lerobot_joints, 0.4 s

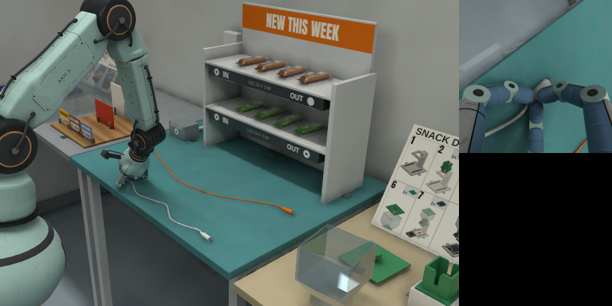R joints -5 36 124 83 38 -103, 362 193 8, 1 63 -78, 88 37 31, 7, tips 0 -11 133, 10 6 133, -9 6 133. Torso joints 239. Base. Camera -321 -1084 726, 60 69 -41, 75 -66 1
{"j1.pos": -5.1, "j2.pos": 36.3, "j3.pos": 123.8, "j4.pos": 82.7, "j5.pos": 38.1, "j6.pos": -102.8, "grip.pos": 5, "thumb_x.pos": 0.0, "thumb_y.pos": -11.3, "thumb_z.pos": 133.0, "index_x.pos": 9.9, "index_y.pos": 5.7, "index_z.pos": 132.8, "middle_x.pos": -9.4, "middle_y.pos": 6.4, "middle_z.pos": 132.9, "t1.pos": 239.3, "forward.pos": 0.0, "left.pos": 0.0, "turn_left.pos": 0.0}

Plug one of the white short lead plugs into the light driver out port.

{"j1.pos": -5.2, "j2.pos": 34.2, "j3.pos": 124.4, "j4.pos": 81.2, "j5.pos": 38.5, "j6.pos": -100.7, "grip.pos": 0, "thumb_x.pos": 0.0, "thumb_y.pos": -6.3, "thumb_z.pos": 130.0, "index_x.pos": 2.6, "index_y.pos": 1.4, "index_z.pos": 128.4, "middle_x.pos": -3.8, "middle_y.pos": 2.6, "middle_z.pos": 128.9, "t1.pos": 239.3, "forward.pos": -0.2, "left.pos": 0.0, "turn_left.pos": 0.0}
